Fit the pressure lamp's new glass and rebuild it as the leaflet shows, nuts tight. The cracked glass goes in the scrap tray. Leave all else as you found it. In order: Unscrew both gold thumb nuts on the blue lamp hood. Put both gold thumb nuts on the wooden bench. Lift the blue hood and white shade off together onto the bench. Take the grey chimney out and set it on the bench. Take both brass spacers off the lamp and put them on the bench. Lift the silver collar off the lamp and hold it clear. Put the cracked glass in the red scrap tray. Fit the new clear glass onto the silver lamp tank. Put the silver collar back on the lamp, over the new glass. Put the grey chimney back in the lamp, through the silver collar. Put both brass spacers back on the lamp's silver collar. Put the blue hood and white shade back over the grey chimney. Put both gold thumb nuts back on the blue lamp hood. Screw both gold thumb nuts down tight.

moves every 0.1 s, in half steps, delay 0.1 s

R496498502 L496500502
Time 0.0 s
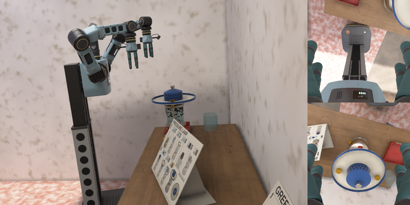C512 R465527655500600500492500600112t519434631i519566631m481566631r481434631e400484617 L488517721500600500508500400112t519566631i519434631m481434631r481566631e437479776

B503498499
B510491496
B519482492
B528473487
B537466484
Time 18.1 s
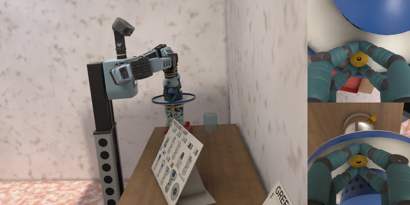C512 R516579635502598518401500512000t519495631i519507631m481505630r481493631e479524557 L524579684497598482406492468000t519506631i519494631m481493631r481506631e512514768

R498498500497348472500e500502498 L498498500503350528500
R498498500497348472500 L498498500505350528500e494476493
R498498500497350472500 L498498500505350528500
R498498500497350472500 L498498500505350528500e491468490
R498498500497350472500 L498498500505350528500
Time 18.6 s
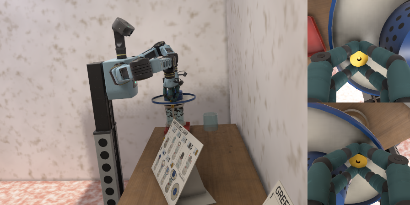C512 R517579635502598518444516419000t519495631i519507631m481505630r481493631e480525557 L524579684497598482486482403000t519506631i519495631m481493631r481506631e510508767

R498500500497350472500 L498500500505350528500
R498500500497350472500 L498500500505348528500r500492497e489468488
R496498501497350472500e500504500 L498498500504348526500
R496498501497350472500 L498498500505350528500m500507497
R496498501497348472500 L498498500505350528500
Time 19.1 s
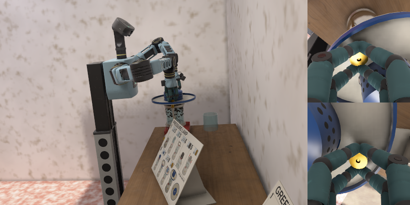C512 R517579635502598518548515413000t519496630i519506631m481505630r481493631e480527557 L524579684497598482581492443000t519504630i519498629m481495630r481503630e508501764

R498500500497348472500r500507497 L498498500503350528500e485464481
R498498500497350472500i500492497 L496498501505350528500
R496498501497350472500e500502500 L496498501503350528500
R496498501497350472500 L498498500503350528500
R496498501497350472500 L498498500503350528500
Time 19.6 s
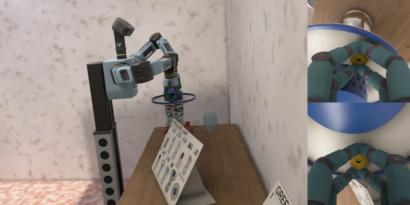C512 R517579635502598518600497502000t519498630i519505631m481503629r481495630e480528557 L524579684497598482589511544000t519504630i519498629m481495630r481503630e504493760

R496498501497350472500 L498498500505350528500
R496498501496358474500e502502500 L498498500504358526500i500505498e472454464
R498498500497396480500t499498500i500496498m500500499r500501499 L498496500502396518500t500499499i500501499m500503498r500499499
R498496499498450490500t499492501i500504499m500506501r500495500 L498496500502452508500t500505500i500494501m500495500r500507501
R498492500501526504500t499488502i500509500m500510502r500491501 L496492501499528494500t500509500i500489501m500491501r500512501
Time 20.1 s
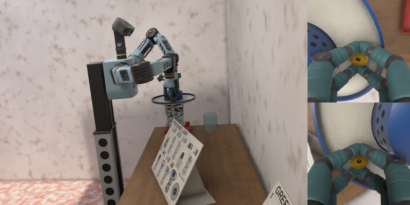C512 R517579635502598518562484576000t519496629i519506631m481505629r481494629e480528557 L524579684497598482522518596000t519506630i519497630m481495630r481503629e499485754

R498488500502590516500t499488502i500509501m500511502r500491502 L497488503498590484500t499509500i500488501m500490501r500512501
R498486500504630524500t500491501i500508501m500510502r500493502 L499486502496628476500t499508501i500489501m500491501r500511502
R499488502503646528500t500497500m500505501r500497501e500488500 L499488504496644474500t500503501i500495501m500496501r500507501
R499492502503648528500t500501500i500501500m500501500e500488500 L499494502495648472500i500499500m500499500r500502500
R497496503503650528500m500499500e500488500 L499496502495650472500t500499500r500499500
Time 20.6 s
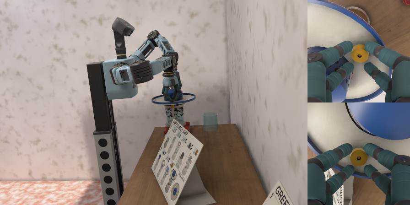C512 R517576635502598518600497507015t518484631i519516631m481516631r481485631e480527557 L524577684497598482587511549015t519516631i519484631m481485631r481517631e503492761

R496498501504650526500t500501500 L498498500495650472500i500501500
R496500501504650526500 L498498500497650472500
R498498500504650526500 L498500500497650472500r500499500
R498498500503650528500e500490502 L498500500495650472500e516536515
R498498500503650528500 L499500502495650472500
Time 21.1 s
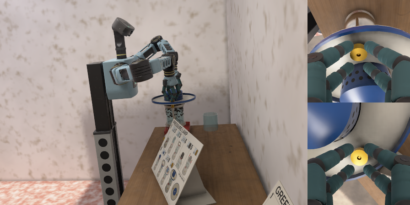C512 R516576634503598518552514416013t518485631i519515631m481515631r481485631e479526557 L524576684497598483584493446014t518515631i519485631m481485631r481515631e507501765

R499500502503650528500 L499500502495650472500
R499498502505650528500 L497500503495650472500
R499500502505650528500e500492502 L496500501495650472500e510530508
R498500500503650528500 L498500500495650472500
R496500501503650528500 L498500500495650472500
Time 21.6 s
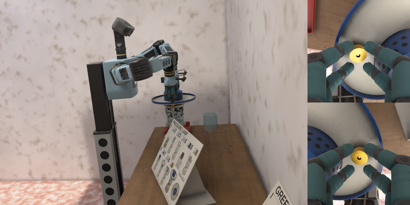C512 R517576635502598518439516422013t518485631i519515631m481515631r481485631e479524557 L524577684497598483480482404014t518515631i519485631m481485631r481515631e510508767

R496498501503650528500 L498498500495650472500e510526506
R498498500503650528500 L499498502495650472500
R498498500503650528500 L499498502495650472500
R498500500503650528500e500490502 L496500501495650472500e505522505
R499500502503650528500 L498500500495650472500
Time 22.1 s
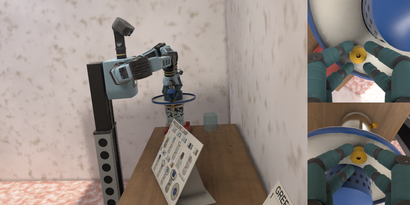C512 R517576634502598518400501507013t518485631i519515631m481515631r481485631e479523557 L524576684497598482407491464014t518515631i519485631m481485631r481515631e511513768

R499500502503650528500 L498500500495650472500
R498502500503650528500 L498504500497650472500
R496506501503650528500t500505500i500494500m500494500r500506500e500492502 L499508502497650472500t500495500i500505500m500505500r500495500e506524501
R496510501503650528500 L499512502497650472500e506522501
R498512500502642526500t500506500i500494500m500494500r500506500 L498512500496642474500t500495500i500505500m500505500r500495500e504518501
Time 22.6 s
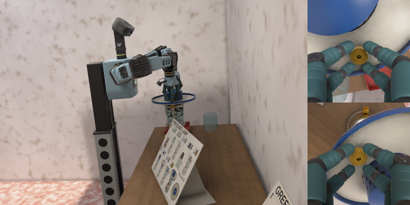C512 R516577635502598518460484590006t518489631i519511631m481511631r481489631e479521558 L524578684498598482424510565007t518511631i519488631m481488631r481512631e513518769

R499508502502604518500t500506500i500494500m500494500r500506500 L496508501498602482500t500494500i500506500m500505500r500495500e504516501
Rt500505500i500494500m500499500r500501500 Lt500500499i500506500m500505500r500495500
Rt500504498i500494497m500493497r500506497 L498502500499520496500t500502500i500503500m500505500r500499500
Rt500505497i500493496m500491496r500508496 Lt500497499i500504498m500503498r500496498
R498500500t500504498i500494497m500492497r500506498 Lt500493498i500507496m500506497r500492496
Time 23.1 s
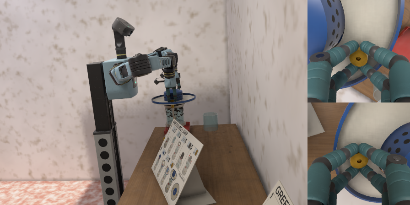C512 R517578635503598518505482598000t519493631i519506631m481508631r481494631e479521558 L524579684497598482461516591000t518509631i519492632m481493631r481509632e513520769

R498500500500500500500t500504498m500492497r500506498 Lt500494499m500504498r500493497
R498500500499474496500 L499498502501474506500t500496499m500504498
R498500500499430488500 L498498500503428514500
R498500500497386480500 L498498500503386522500t500496498m500505497r500494497e497484497
R496498501496360474500i500493497r500507497 L498498500504360524500i500507497r500493497
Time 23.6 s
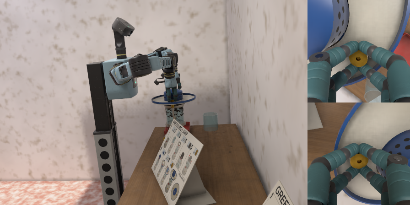C512 R517579635502598518474483595000t519494631i519507631m481507631r481494631e479522558 L524579684497598483435511575000t519506631i519493631m481493630r481507631e513519769

R496498501495352472500t500505499i500492497m500492497r500508497e502502500 L498498500502352526500t500495498i500508497m500506497
R496498501497350472500t500505498m500491496 L498498500502350526500m500507498r500493497
R496498501497350472500i500491496r500509496 L498498500503350528500
R496500501497350472500 L498498500505350528500e495478497
R498500500497350472500 L496498501505350528500
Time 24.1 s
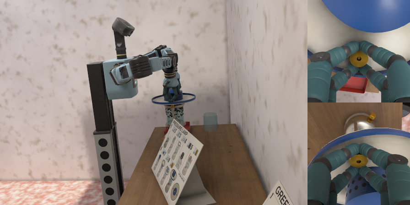C512 R516578635502598518403498523000t519494631i519506631m481506631r481493632e479523558 L524579684497598482403493479000t519507631i519494631m481494630r481507631e512515768

R498498500497350472500 L496498501505350528500r500492497
R498498499497350472500e500504498 L496498501502350526500m500507497e492474494
R498498500497350472500 L498498500502350526500
R498500500497350472500 L498500500504350526500
R498500500497348472500 L498500500505350528500t500494498e494474491
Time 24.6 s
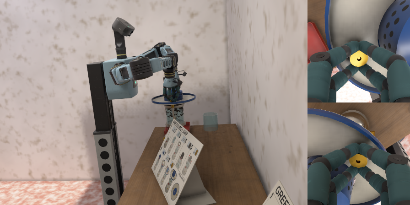C512 R517578635502598517435515425000t519494631i519507631m481505631r481493632e480524557 L524579684497598482475482405000t519506631i519494631m481494631r481506631e511510767

R498500500497348472500 L498500500505348528500
R498498500497350472500e497502497 L498498500503348528500
R498498500497350472500 L498498500503350528500i500508497
R496498501497350472500 L498498500503350528500e488466486
R496498501497350472500 L498498500505350528500
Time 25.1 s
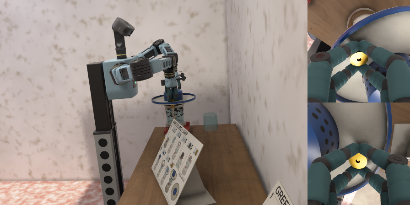C512 R517578635502598518538515409000t519494630i519507631m481505631r481493631e480526557 L524579684497598482574490434000t519506631i519494631m481493631r481506631e509504766

R496500501497350472500 L498498500505350528500
R498500500497350472500 L498498500505350528500i500508496
R498500500497348472500e502504500 L498498500503350528500e485464481
R498498500497348472500 L496498501503350528500
R496498501497350472500 L496498501503350528500r500493497
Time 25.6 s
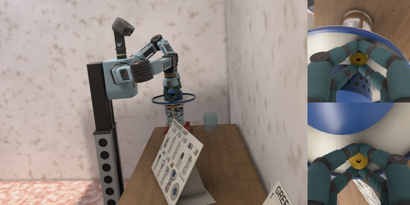C512 R517578635502598518600499491000t519495630i519507631m481505631r481493631e480527557 L524579684497598482593509535000t519506631i519494631m481493631r481506631e506496762

R496500501495350472500 L496498501505350528500
R498500500495350472500e502504501 L498498500505350528500e476456469
R498498500497374478500t499502499i500494497m500494497r500508497 L498498500504374524500t499495498i500507497m500507497r500494497
R498496500499420486500t499496501i500500499m500502500r500499499 L498498500501420514500t499501499i500500499m500501499r500500499
R496494501500490498500t499491501i500507500m500509501r500492500 L498494500500490502500t500507500i500494500m500495500r500507500
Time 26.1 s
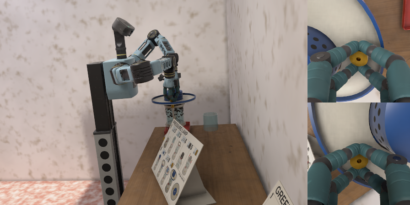C512 R517578635502598518564485575000t519496630i519506631m481504630r481495630e480528557 L524579684497598482524518595000t519505631i519496630m481493631r481506630e501488757

R498490500500560510500t500489502i500509501m500510501r500490501 L499490502497562488500t500509501i500490501m500493500r500509501
R498486500503612520500t500490501i500508500m500510501r500490501 L499488502497614480500t500508500i500490501r500509501
R499486502504640526500t500495501i500507501m500508501e498488500 L497488505496638474500t500506500m500496500r500507500
R499490502505648528500t500499500i500502500m500503500r500498500e499486502 L499492502495648472500t500502500i500498500r500502500
R498494500503650528500t500501500m500500499 L499494502495648472500t500499500
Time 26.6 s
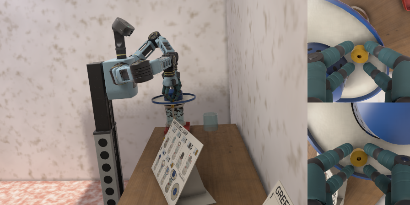C512 R517576635502598518598495517015t519484631i519516631m481516631r481485631e480526557 L524577684497598482581513558015t519516631i519485631m481486631r481516631e504494762

R496498501503650528500i500499500m500499500r500501500 L498498500495650472500r500499500
R496498501502650526500m500499500 L498498500497650472500
R496500501502650526500e498492500 L498500500495650472500e515534513
R498500500502650526500 L498500500495650472500
R498500500505650528500 L498498500495650472500
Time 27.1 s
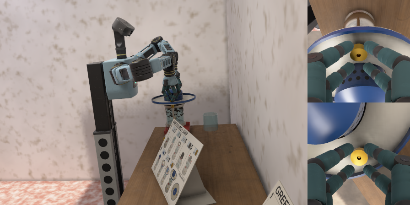C512 R517576634502598518552514416013t519485631i519515631m481515631r481485631e479525557 L524576684497598482584493446013t519514631i519485631m481486631r481515631e508502765

R499498502505650528500 L497498503495650472500
R499498502505650528500e500492502 L499500502495650472500e511530510
R499498502503650528500 L499500502495650472500
R496498501503650528500 L498500500495650472500
R496500501503650528500 L498500500495650472500
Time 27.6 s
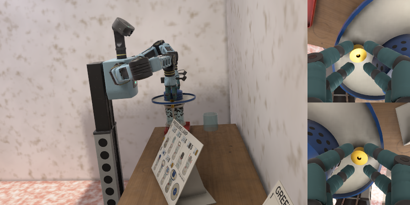C512 R517576635502598518458518411013t519485631i519515631m481515631r481485631e479524557 L524576684497598482501482402013t519514631i519485631m481486631r481515631e510509767

R496500501502650526500e500490502 L496500501495650472500e508526506
R498500500503650528500 L498500500495650472500
R499498502503650528500 L497500503495650472500
R499498502503650528500e500488502 L499500502495650472500e506524507
R499498502503650528500 L499500502495650472500
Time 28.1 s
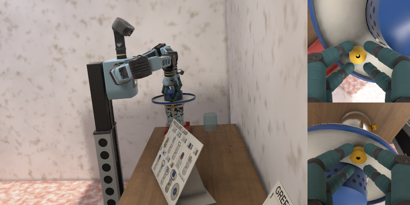C512 R516576635502598518400503496013t519485631i519515631m481515631r481485631e479522557 L524576684497598482412489454013t519514631i519485631m481486631r481515631e512514768

R498498500503650528500 L498498500495650472500
R498500500503650528500 L498500500495650472500e506522501
R498506500503650528500 L498504500495650472500
R498510500503650528500t500505500i500495500m500495500r500505500e500490502 L498510500495650472500t500496500i500505500m500504500r500495500
R498512500505650528500 L498514500497650472500
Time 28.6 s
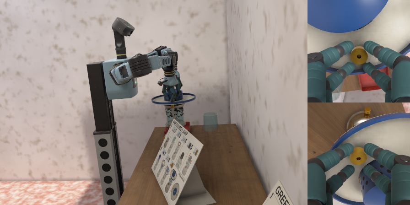C512 R517577635502598518460484590009t519488631i519513631m481513631r481488631e479521558 L524577684497598482424510565009t519512631i519487631m481487631r481513631e513519769

R498510500503626522500t500505500i500495500m500495500r500505500 L497512503499624478500t500496500i500505500m500504500r500495500e504516501
R496506501501580514500t500505500i500495500m500495500r500505500 L496506501499578486500t500495500i500505500m500505500r500495500
Rt500505500i500495500m500495500r500505500 Li500505500r500495500
Rt500504500i500495500m500501500r500505500 L498500500500510498500t500495500i500500499m500505500r500495500
Rt500503499i500496498m500495498r500504498 Lt500499500i500503499m500501500r500498499
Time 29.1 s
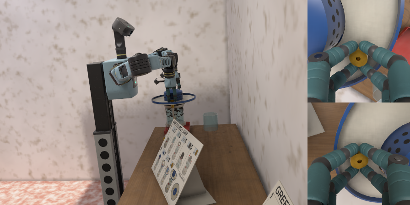C512 R516578635502598518505482598000t519493632i519508632m481510632r481493632e478520558 L524578684497598482461515591000t519507631i519491632m481492631r481508632e513521769

Rt500504497i500492496m500491496r500507496 Lt500496498i500509497m500507497r500493497
R499500502500492498500i500493496m500492496r500506496 L498500500500492502500r500492497
R498500500500452492500t500505498i500493497m500491497r500506497 L498500500500452508500i500507498m500505498r500494498
R498498500498406482500t500504499i500494498m500493498r500505499 L498498500502406516500
R498498500496370476500m500494498 L498498500504370524500e498484499
R496498501495356472500i500495498m500495498r500505498 L498498500504356526500t499497499i500505498m500504498r500496498
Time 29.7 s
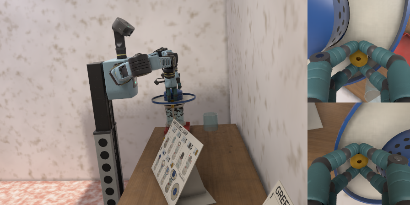C512 R517578635502598518474483595000t519495631i519507631m481507631r481493631e479521558 L524579684497598482435512575000t519506631i519493631m481493631r481507631e513520769

R496498501497350472500r500505498e502506501 L498498500505352528500
R496500501497350472500t499503499r500504498 L496498501502350526500m500503499
R498500500497350472500t499502499m500496498 L496498501502350526500t500497499i500504498e494480499
R498498500497350472500i500495498 L496498501502348526500
R498498500497350472500e502504501 L498498500503350528500r500497499
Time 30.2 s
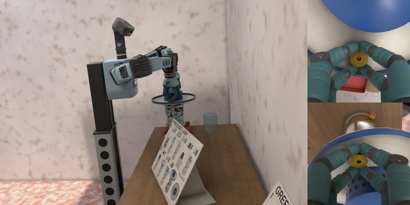C512 R517578635502598518403498523000t519495631i519507631m481507631r481493631e479523557 L524579684497598482402494479000t519507631i519493631m481493631r481507631e512516769

R498498500497350472500 L498500500503350528500e495476495
R498498500497350472500m500497499 L498500500505350528500
R498498500497350472500 L498500500505350528500
R498500500497350472500 L498498500505348528500
R496500501497350470500e500506498 L498498500505350528500e492474494
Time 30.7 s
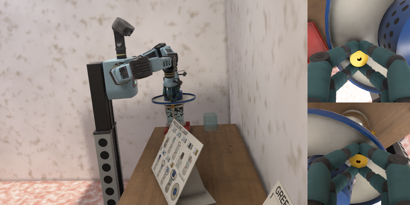C512 R517578635502598518435515425000t519494631i519507631m481506631r481493631e479524557 L524579684497598482475482405000t519507631i519494631m481493631r481506631e511511768

R496500501497348470500 L498498500505350528500
R496498501497348472500 L498498500505350528500
R498498500497350472500i500495498 L498498500505350528500e491470490
R498498500497350472500 L496500501505350528500
R496498501497350472500e500502500 L496498501504350526500
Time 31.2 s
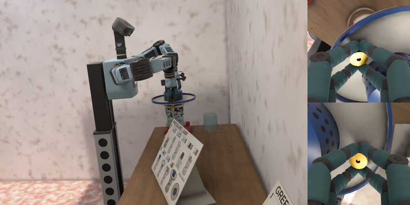C512 R517578635502598518548515413000t519494631i519508631m481506631r481493631e479526557 L524578684497598482581492442000t519507631i519494631m481492631r481506631e509505766

R496498501497350472500 L496498501504348526500
R496498501497350472500 L498498500505348528500e486464485
R498498500497350472500 L498498500503350528500
R498498500497350472500 L498498500503350528500
R498500500495350472500e501504498 L498498500503350528500
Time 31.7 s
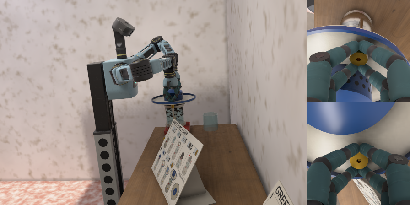C512 R517578635502598518600499491000t519494631i519508632m481506631r481493631e480527557 L524578684497598482593509535000t519507631i519494631m481492631r481506631e506498763

R498500500497348472500 L498498500505350528500
R498500500498356474500i500495498 L498498500504358526500t500498499e479456472
R498498500497396480500t500499500i500498499m500500499r500501499 L498498500502398518500t500500499i500501499m500501498r500500499
R498496500498452490500t500495500i500503499m500505500r500496500 L498496500502452508500t499504500i500496500m500497499r500505500
R498492500501528504500t500491500i500506499m500508500r500493500 L497494503499528496500t499507500i500492500m500494500r500508500
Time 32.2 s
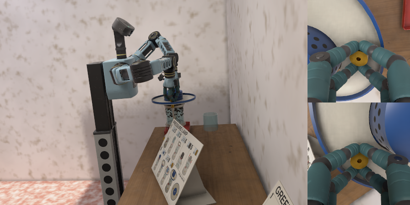C512 R516578635502598518562484577000t519493631i519509632m481507631r481492631e480527557 L524578684497598482522518596000t519508631i519493631m481492631r481507630e503491759

R498490500502590516500t500492500i500506499r500493500 L499490502498588484500t500507500i500492500m500494500r500509500
R499488502504630524500i500505500m500506500e498486500 L499490502496628476500t500506500i500494500r500507500
R497490503503644528500m500503500r500498500 L499490502496644474500t500502500m500498500
R497494503505648528500i500501500m500501500 L499494502495650472500i500499500r500501500
R498496500503650528500 L498496500495650472500t500499500
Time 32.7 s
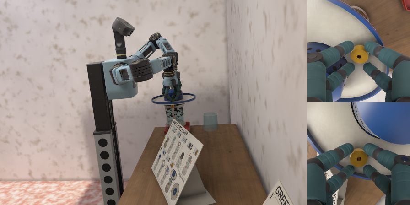C512 R517576635502598518598495517014t519485631i519515631m481515631r481485631e480526557 L524577684497598482580513558014t519516631i519485631m481486631r481516630e506498763

R498498500502650526500 L498498500495650472500e516536515
R498498500502650526500 L498498500495650472500
R496498501504650526500e499492502 L499500502495650472500
R496498501505650528500 L497500503495650472500
R498500500505650528500 L496500501495650472500
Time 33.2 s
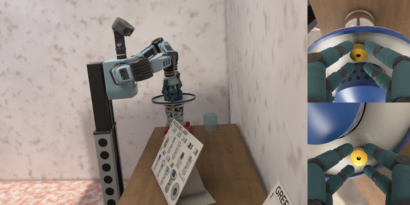C512 R517576635503598518561513422014t519485631i519515631m481515631r481485631e479525557 L524576684497598482589495456014t519515631i519485631m481486631r481515630e509505766

R498500500503650528500e500490502 L498500500495650472500e510528508
R499500502503650528500 L498500500495650472500
R499498502503650528500 L498500500495650470500
R499498502502650526500e500490500 L499498502495650472500
R498498500502650526500 L499498502495650472500
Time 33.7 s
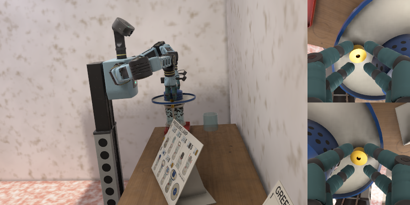C512 R517576635502598518458518411014t519485631i519515631m481515631r481485631e479523557 L524576684497598482501482402014t519515631i519485631m481486631r481515630e511511768

R496500501503650528500 L499500502495650472500e505520505
R498498500503650528500 L498500500495650472500
R498500500503650528500e500488502 L498500500495650472500
R498500500503650528500 L496500501495650472500
R499500502503652528500 L498500500495650472500
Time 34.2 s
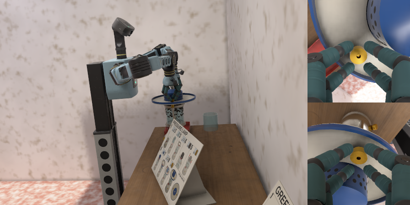C512 R517576634502598518400503496014t519485631i519515631m481515631r481485631e479521558 L524576684497598482412489454014t519515631i519485631m481486631r481515630e512516769

R497500503503652528500 L497500503495650472500
R497502503503650528500e499490502 L498502500495650472500e506520501
R496506501504650526500t500504500i500496500m500496500r500505500 L499506502495650472500t500495500i500504500m500504500r500497500
R498510500504650526500 L498510500495650472500
R498512500504642526500t500504500i500496500m500496500r500505500 L496512501496642474500t500495500i500504500m500504500r500497500e504520501
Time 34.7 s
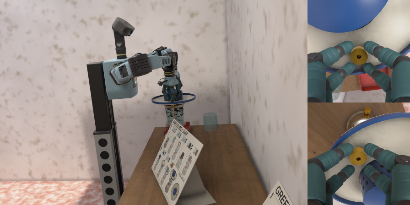C512 R516577635503598518451486586010t519487631i519513631m481513631r481487631e478520558 L524577684497598482418508556009t519512631i519487631m481488631r481514630e513521769

R498508500503602520500t500504500i500496500m500496500r500505500 L496510501498602482500t500495500i500504500m500504500r500497500
R498504500501556512500t500504500i500496500m500496500r500505500 L499506502500556490500t500495500i500504500m500504500r500497500
Rt500504500i500496500m500496500r500505500 Lt500496500i500504500m500504500r500497500
Rt500504500i500496500m500501500 L498500500t500497500i500500501m500504500r500497501
Rt500502500i500497500m500499500r500501500 Lm500504500r500497501
